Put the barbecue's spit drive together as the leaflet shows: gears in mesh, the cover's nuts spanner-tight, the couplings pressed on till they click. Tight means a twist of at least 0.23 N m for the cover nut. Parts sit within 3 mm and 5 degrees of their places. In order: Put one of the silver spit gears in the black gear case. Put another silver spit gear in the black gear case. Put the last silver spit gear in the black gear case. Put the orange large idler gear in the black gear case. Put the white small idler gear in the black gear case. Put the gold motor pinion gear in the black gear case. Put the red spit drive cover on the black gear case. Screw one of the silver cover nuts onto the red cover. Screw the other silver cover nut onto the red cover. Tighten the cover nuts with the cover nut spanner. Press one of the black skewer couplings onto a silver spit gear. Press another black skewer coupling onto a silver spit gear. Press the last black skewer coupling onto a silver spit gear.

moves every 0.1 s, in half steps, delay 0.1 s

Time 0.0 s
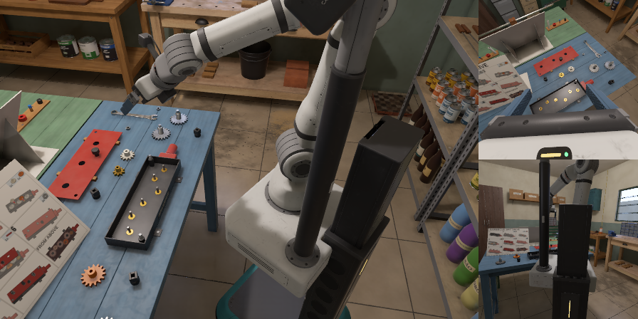C544 R438625434442573537558504582110e561556417

hold
R510500518500510500500
R523504545500524500500
R541506578498542499500
R555508604499554497500
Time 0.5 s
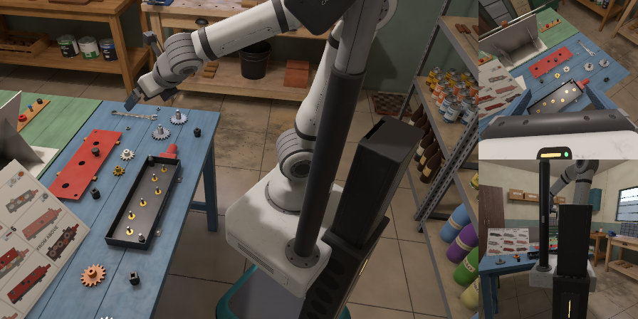C544 R442625442449573545569504572110e562556416

R567510615499560497500
R573512620499560497500
R578512616499554497500
R582514613501550498500
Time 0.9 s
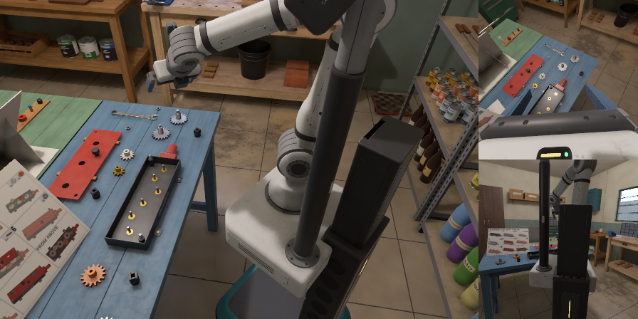C544 R456628465471575560591504540110e560556413

R584514610501544498500
R586516607501538498500
R588516603499534497500
R590516602499532497500
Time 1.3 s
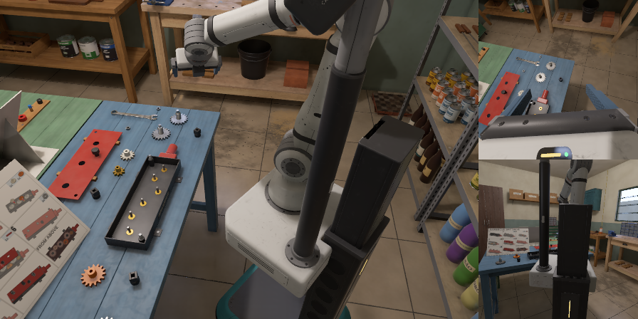C544 R473631487488575565599503514110e558556408

R592516598500532500500
R594520595501532498500
R602520586501532498500
R609522578499532497500
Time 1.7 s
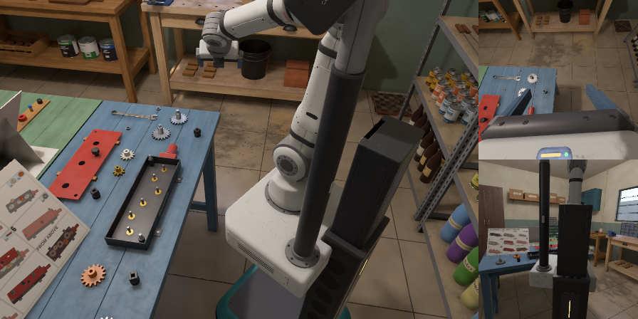C544 R492635505503576565600503493110e552555407

R616524567500532500500
R622528554500534500500
R626530537500534500500
R629532525499534497500
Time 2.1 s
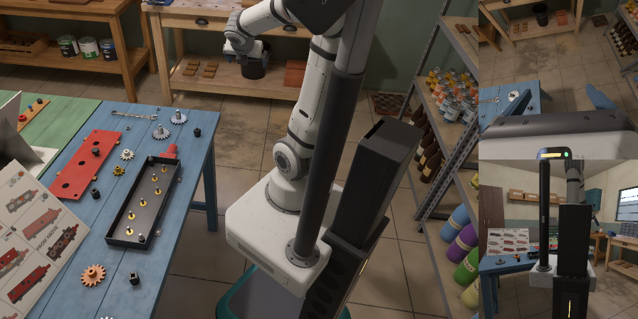C544 R515640517517576562596503471110e547555408

R631532510499532497500
R634534497499532497500
R632532486500530500500
R630534478498530499500
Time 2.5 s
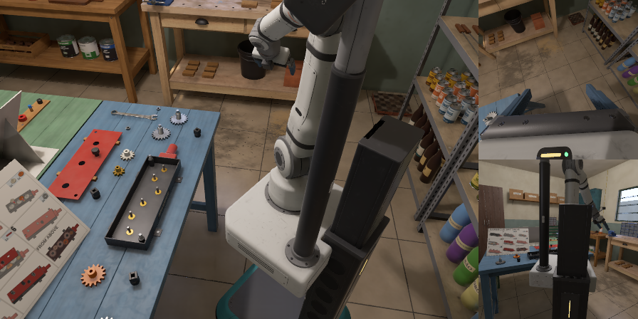C544 R542647517530577557587502451110e545555407

R629534473498530499500
R630534471498530499500
R628538470498530499500
R626542466498534499500
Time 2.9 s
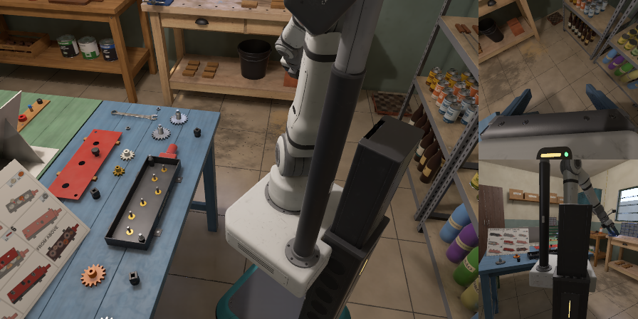C544 R567654512540577549576502435110e542555407

R621550463499538497500
R616558460498540499500
R610568456498544499500
R605574453498548499500
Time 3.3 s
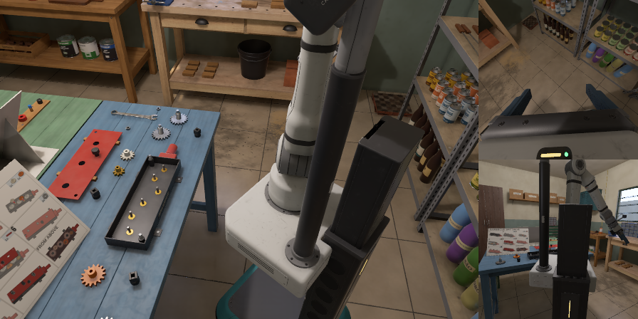C544 R591665504552578536555501417110e543554419

R599582449498550499500
R593584447497552501500
R591578453497548501500
R591564465498540499500
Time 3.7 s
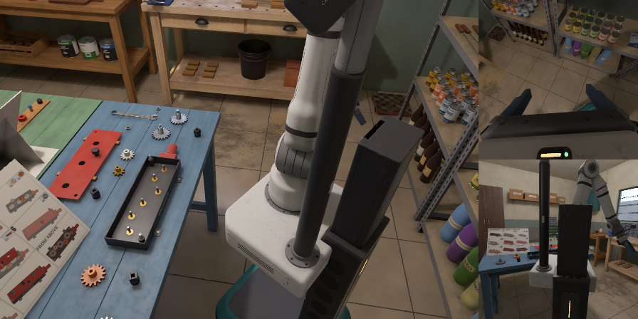C544 R610681494560579515524500403110e553557439

R588544477500526500500
R580524489500514500500
R577510501500506500500
R577504506
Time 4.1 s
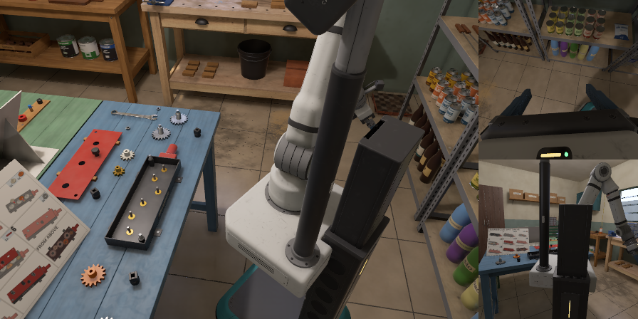C544 R626688492561579507512500401110e564562448

R576500508
R576498508
R575498509
R576500510
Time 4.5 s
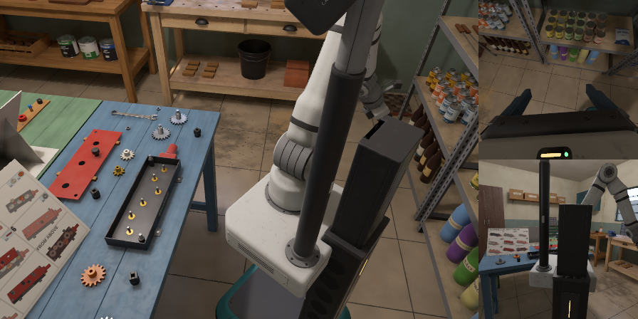C544 R642688493561579507512500401110e572564450

R576500508
R576500508
R571498507
R563498509
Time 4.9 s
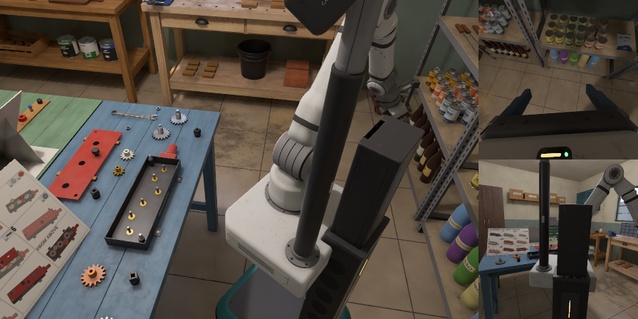C544 R657688495561579507512500401110e580568451

R545498507
hold
R504498500
hold
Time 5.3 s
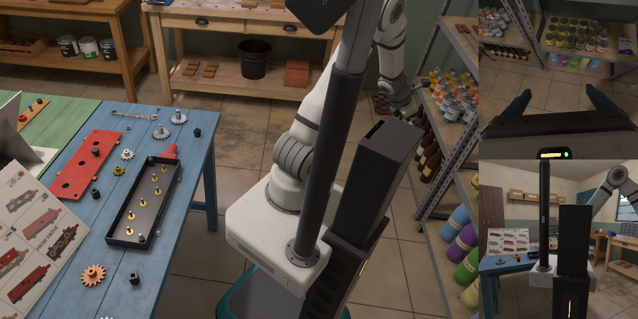C544 R663688496561579507512500401110e583570452

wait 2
R500500500 B500500503
B500500507
B500500513
B500500521
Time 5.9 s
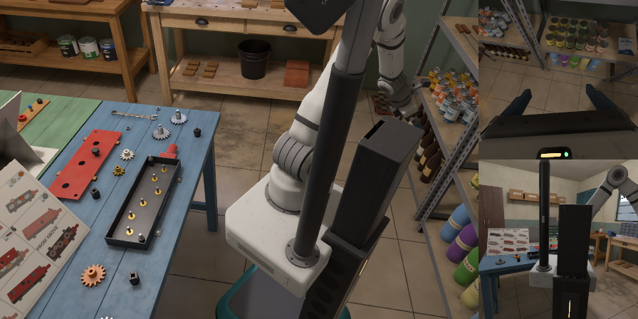C544 R662688496561579507512500401110e582570452

R499500502 B500500528
R499500502 B500499535
B500499542
B500499549
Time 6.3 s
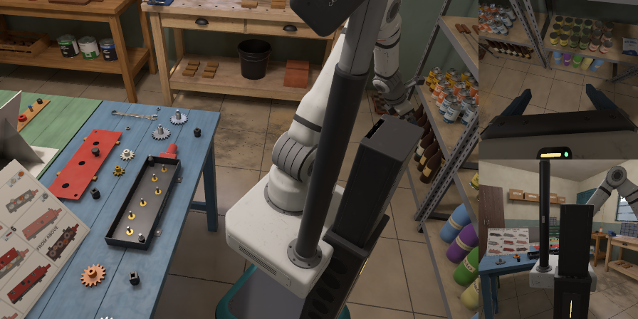C544 R657688502561579511517500401110e579570454

B499498554
B499498561
R499500502 B500498569
B500497574
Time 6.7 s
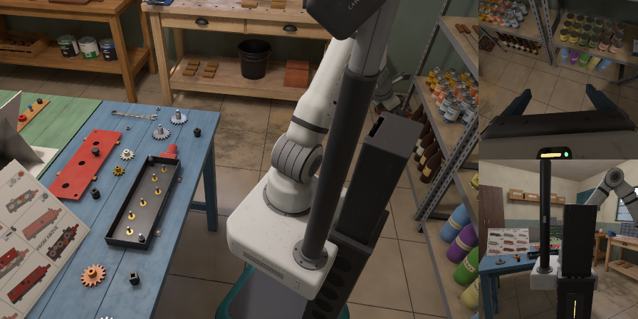C544 R646688511559579517527500404110e573570456

B500496580
B499495585
B500495591
B500494596
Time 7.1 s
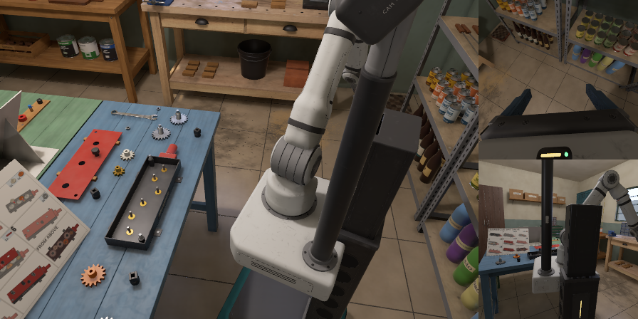C544 R628688524556579526542500409110e565570457

R499500502 B500492600
B501493604
B502491607
B501488608
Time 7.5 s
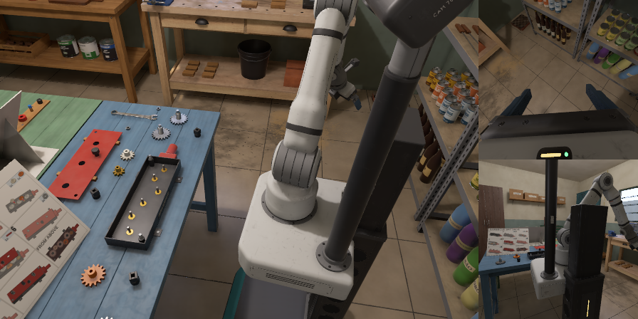C544 R602688536549579537560500420110e554570457

B501487610
R504502500500500500500 B503490613
B501486616
B498481610
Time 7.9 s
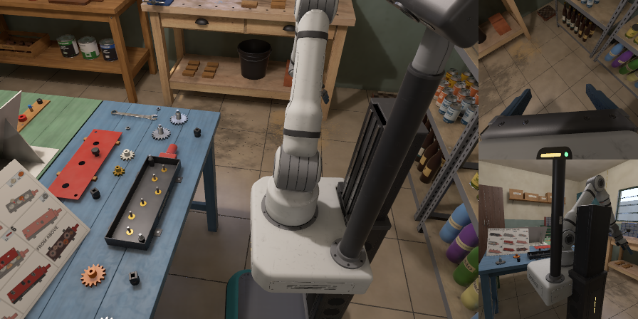C544 R567687541539578549578500437110e541570455

B501487606
B501487612
B497480607
B496481606
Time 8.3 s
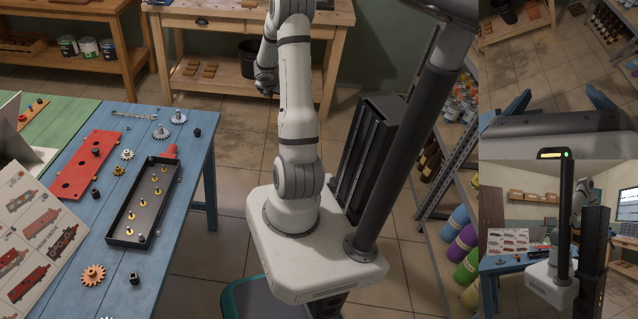C544 R529686539524578558592500461110e527570450

B498486603
R492488483 B496482609
B494478604
B497484598
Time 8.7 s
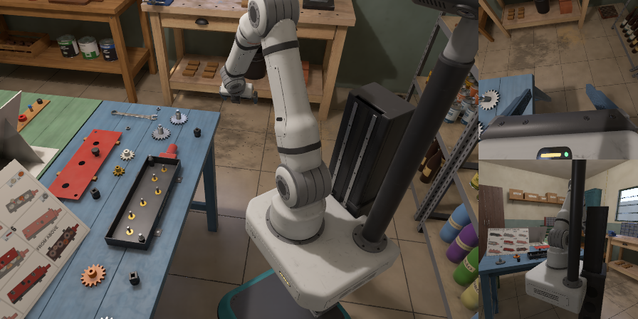C544 R495687530508578562599500487110e517570442

B498485604
B494479597
B495480590
B499487583
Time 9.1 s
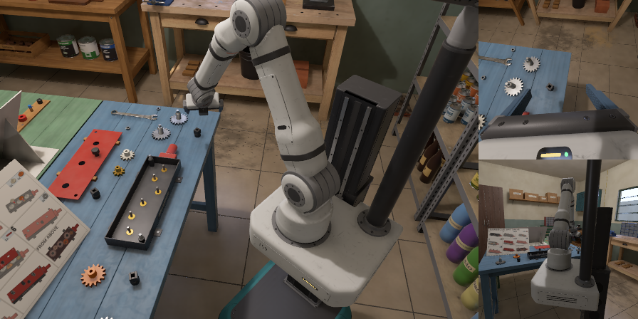C544 R464689513492579561599500513110e509570431

B499484592
R499500502 B498479590
B501483588
B502484593
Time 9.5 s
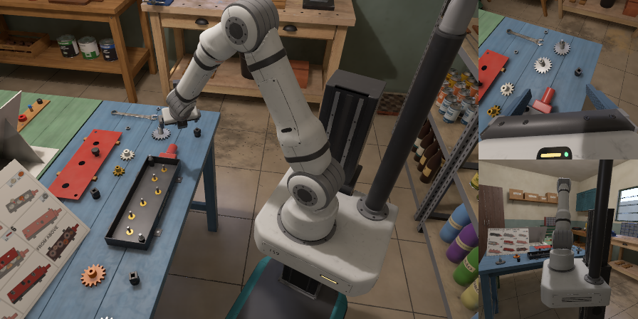C544 R444689491479579557594500535110e506570420

B500479587
B501479581
B503482579
B502479579
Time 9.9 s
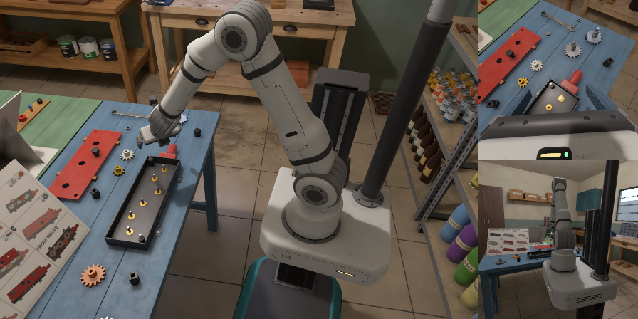C544 R429689463466579551583500555110e505570409

B501476572
B504479567
R507494493 B504479568
B503475565
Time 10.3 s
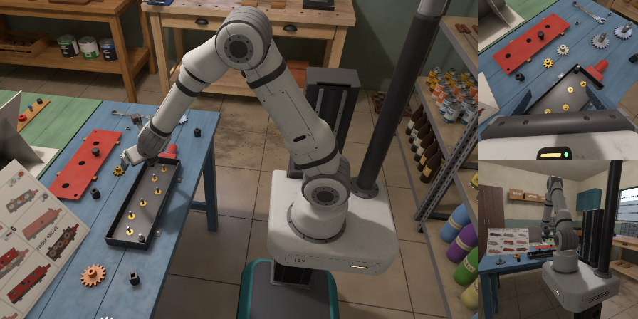C544 R423687440457578545573500569110e506570401

B502476566
B501476564
B498474557
B497473549
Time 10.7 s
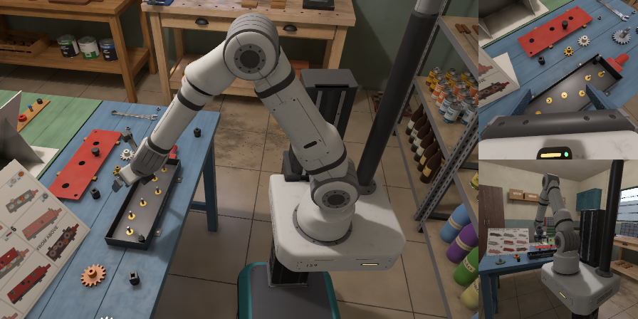C544 R420687420451578539563500578110e507570394

B498474543
R505496496 B497474538
B497472532
B496473528
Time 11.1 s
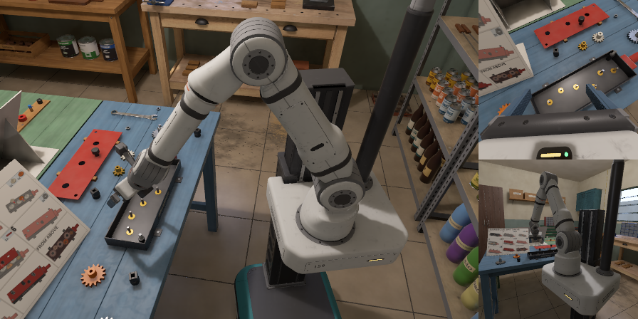C544 R419688409448578534556500583110e509570390

R502500501 B496473523
B495472515
B494472507
B490472500
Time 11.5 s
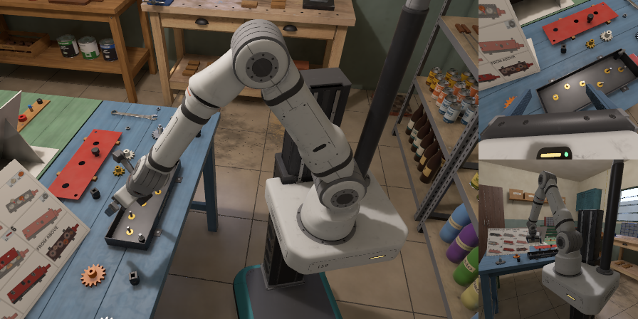C544 R419688403447579532552500585110e510570389

R500498500 B485472490
B478472477
R498500506 B472473466
R500500504500502500500 B466474456
